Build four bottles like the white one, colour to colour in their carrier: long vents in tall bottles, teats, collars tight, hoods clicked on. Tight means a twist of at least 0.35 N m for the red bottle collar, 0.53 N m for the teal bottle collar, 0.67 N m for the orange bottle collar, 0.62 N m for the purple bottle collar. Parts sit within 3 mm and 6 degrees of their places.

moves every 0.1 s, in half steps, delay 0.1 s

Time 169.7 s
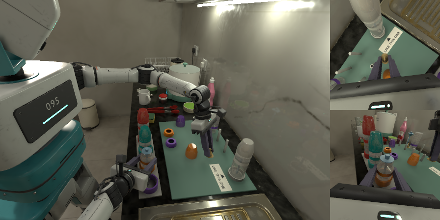C530 R486631375531537588594501466054e460565253 L546626379523595480434501425022e478562446

L397470486501534503500e473486551
L398468487499534502500e472488547
L398468487498532504500e476484538
L397468486501534503500e475488535
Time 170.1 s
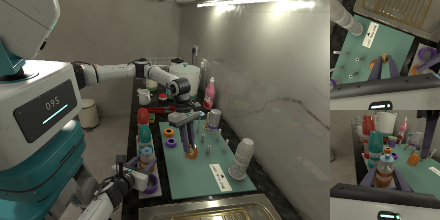C530 R486631375531537588594501466054e460565253 L524619376518595475417501444022e472559456

L396470488501534503500e480490530
L397468486501532503500
L397468486501532503500
L400468488499534502500
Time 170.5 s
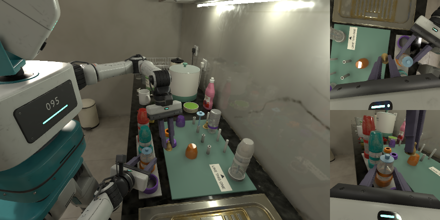C530 R486631375531537588594501466054e460565253 L501612374511596473406501466022e467556462

L404472490499534502500
L423486491499528502500
L459510495501518503500
L486522496500512504500
